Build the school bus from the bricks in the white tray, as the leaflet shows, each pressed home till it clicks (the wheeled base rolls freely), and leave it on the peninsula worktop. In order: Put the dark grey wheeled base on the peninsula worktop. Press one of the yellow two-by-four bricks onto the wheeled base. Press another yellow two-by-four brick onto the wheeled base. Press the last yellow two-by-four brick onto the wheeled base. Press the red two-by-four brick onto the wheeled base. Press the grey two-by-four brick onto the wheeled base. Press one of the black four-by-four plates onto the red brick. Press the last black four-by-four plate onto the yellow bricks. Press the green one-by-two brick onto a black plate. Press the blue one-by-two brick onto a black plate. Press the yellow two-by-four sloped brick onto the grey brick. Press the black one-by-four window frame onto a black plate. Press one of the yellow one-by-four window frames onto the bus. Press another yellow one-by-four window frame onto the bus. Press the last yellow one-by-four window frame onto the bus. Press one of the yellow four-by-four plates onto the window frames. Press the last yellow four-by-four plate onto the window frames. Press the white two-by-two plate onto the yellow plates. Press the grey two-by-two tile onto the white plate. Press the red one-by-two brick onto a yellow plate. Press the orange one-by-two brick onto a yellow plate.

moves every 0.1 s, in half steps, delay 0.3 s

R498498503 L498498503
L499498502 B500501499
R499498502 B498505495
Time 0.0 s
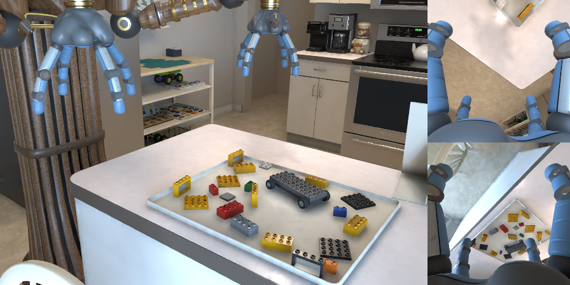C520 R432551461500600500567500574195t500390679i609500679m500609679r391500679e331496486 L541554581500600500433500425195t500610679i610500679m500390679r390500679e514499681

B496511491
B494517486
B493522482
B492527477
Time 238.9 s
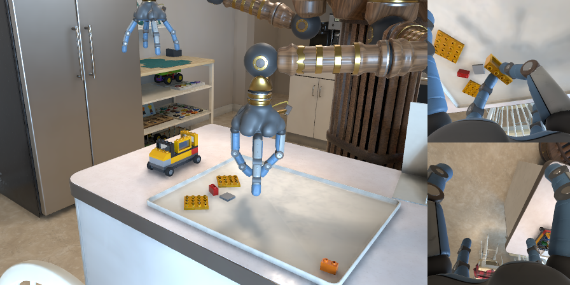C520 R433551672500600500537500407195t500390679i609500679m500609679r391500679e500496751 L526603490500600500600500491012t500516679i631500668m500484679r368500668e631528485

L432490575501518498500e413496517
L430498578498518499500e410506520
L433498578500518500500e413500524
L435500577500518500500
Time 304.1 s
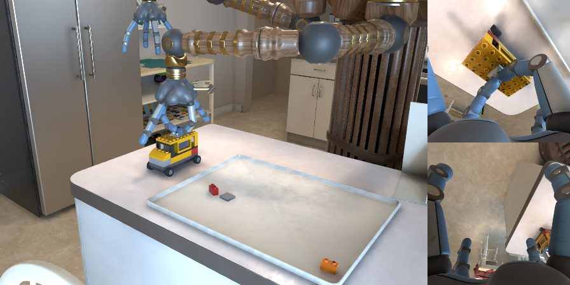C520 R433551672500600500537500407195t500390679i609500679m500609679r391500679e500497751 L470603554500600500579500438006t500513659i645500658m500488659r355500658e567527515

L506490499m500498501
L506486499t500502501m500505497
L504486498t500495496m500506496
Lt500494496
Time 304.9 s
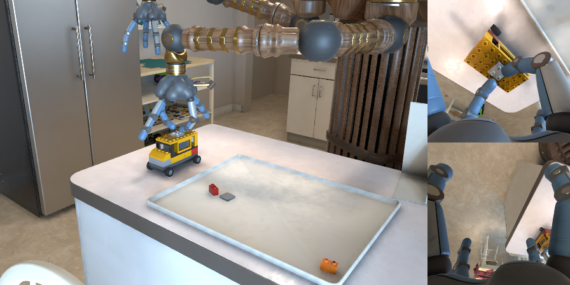C520 R433551672500600500537500407195t500390679i609500679m500609679r391500679e501496751 L470600554500600500579500438020t500520664i646500658m500480663r355500658e567526515

L503474499e493484507
L507452497500498500500t500503500m500498500
L518448483500488500500t500508500m500492500
L531462467499474497500t500513500m500487500
L537478457499468497500t500514505m500483507
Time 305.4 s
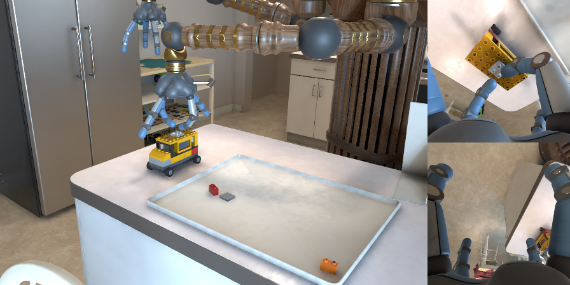C520 R433551672500600500537500407195t500390679i609500679m500609679r391500679e501496751 L469598554500600500579500438019t500519663i646500658m500481663r355500658e567524515

L539492451498464499500t500515512m500483513e530492476
L542500451499464497500t500514514m500487512e532494476
L542500453501464498500m500490509
L541500452501464498500
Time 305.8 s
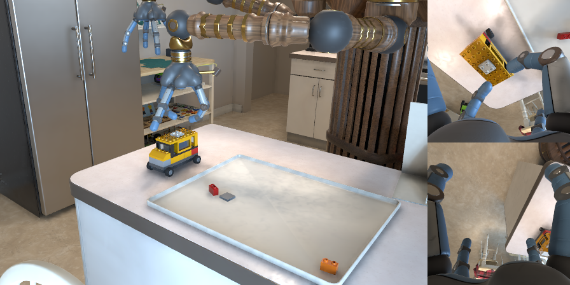C520 R433551672500600500537500407195t500390679i609500679m500609679r391500679e501496751 L476590546501600499589499455050t500534666i646500658m500465667r355500658e572520511

L541500452499464497500
L542500453499464497500e529498481
L542500453499464497500e528496482
L541500452499464497500t500502501e527500484
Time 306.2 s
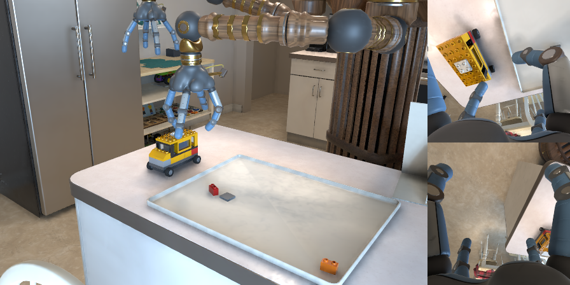C520 R433551672500600500537500407195t500390679i609500679m500609679r391500679e501496751 L483590537502600500598498479073t500546678i646500658m500453679r355500658e582519504

L541500452499464497500e530502484
L542500453501464498500t500501500e533500483
L542500453502464497500
L542500453502464497500
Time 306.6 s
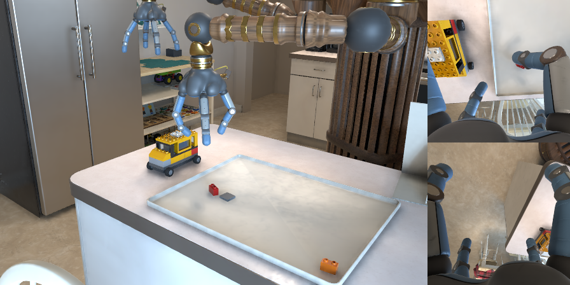C520 R433551672500600500537500407195t500390679i609500679m500609679r391500679e501497751 L492591526504600500600496507075t500547679i646500658m500452679r355500658e590518499

L539498454501464498500
L541500452499464497500
L541500452499464497500e531496489
L541502455501464498500e531496489
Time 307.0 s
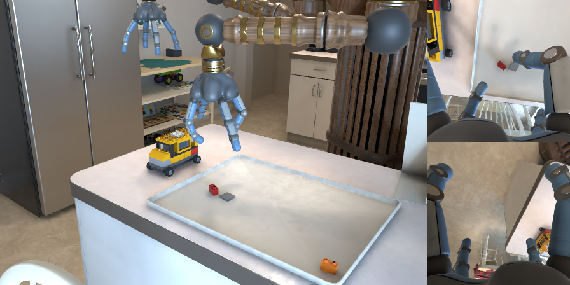C520 R433551672500600500537500407195t500390679i609500679m500609679r391500679e501497751 L501591516506600503594494535076t500548679i646500658m500452679r355500658e600518494

L539508459501466498500
L531524467501474498500
L519540479501484498500
L509550489500492500500
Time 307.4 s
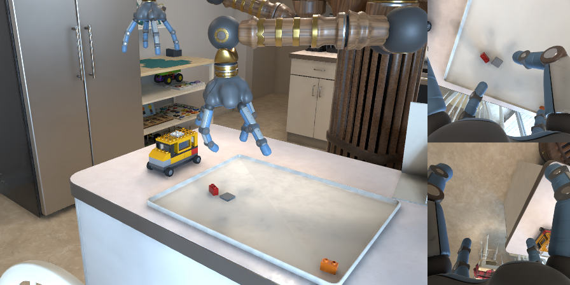C520 R433551672500600500537500407195t500390679i609500679m500609679r391500679e500497751 L510591504506600505578492562076t500548679i646500658m500452679r355500658e609517491

L504554498e493526500
L503548502
L502538504
L502522504
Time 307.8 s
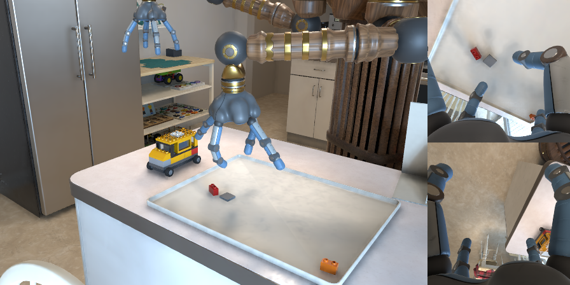C520 R433551672500600500537500407195t500390679i609500679m500609679r391500679e500497751 L514599500506600507570491570076t500548679i646500658m500452679r355500658e614522489

hold
hold
L502498501
hold
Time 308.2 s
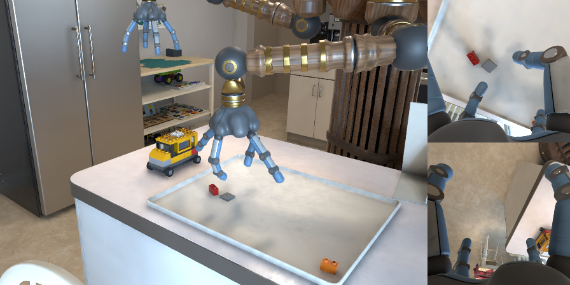C520 R433551672500600500537500407195t500390679i609500679m500609679r391500679e500496751 L514608500506600506571491570076t500548679i646500658m500452679r355500658e614526489

L501498503
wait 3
L502516501
L502532501
L502542501
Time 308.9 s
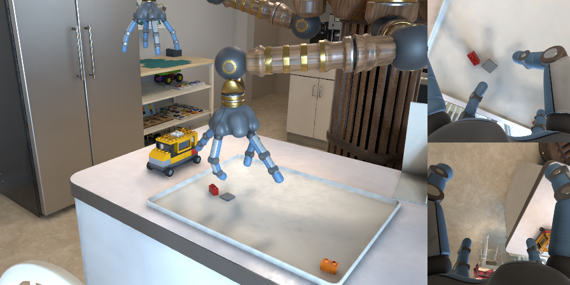C520 R433551672500600500537500407195t500390679i609500679m500609679r391500679e500496751 L514608500506600506571491570076t500548679i646500658m500452679r355500658e613526489

L502544501e491524503
L503540502e491520503
L502528501
L502518501
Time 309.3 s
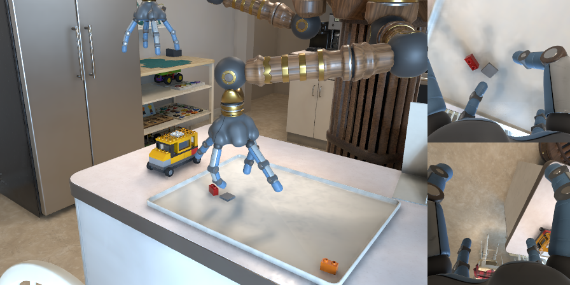C520 R433551672500600500537500407195t500390679i609500679m500609679r391500679e500496751 L513616500506600506571491570076t500548679i646500658m500452679r355500658e613530489

L503512502
L511506509
L520500518
L524500522
